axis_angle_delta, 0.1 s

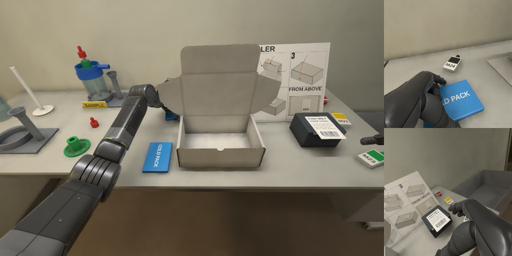R 538 -303 201, 56 56 -61, 70 -71 0, 96, tips 15 -12 123, 21 106 124, 4 106 125, -13 107 122, -28 104 102. L 774 249 14, 16 -49 -86, -95 -32 0, 72, tips 15 12 123, 15 -105 124, 6 -43 74, -10 -40 66, -21 -39 60. Base. Head 14 31. Camera 167 21 468, 73 21 -65, 24 -97 -4

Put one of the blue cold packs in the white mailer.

right position: 0.0 0.0 0.0; thumb: 0.0 0.0 0.0; index: 0.0 0.0 0.0; middle: 0.0 0.0 0.0; ring: 0.0 0.0 0.0; little: 0.0 0.0 0.0
left position: 0.0 0.0 0.0; gripper: 6.5; thumb: 0.0 -0.5 0.1; index: 0.0 0.4 0.1; middle: 0.0 -0.1 0.0; ring: 0.0 0.0 0.0; little: 0.0 0.0 0.0
base: 0.0 0.0 0.0
head: 0.1 0.0
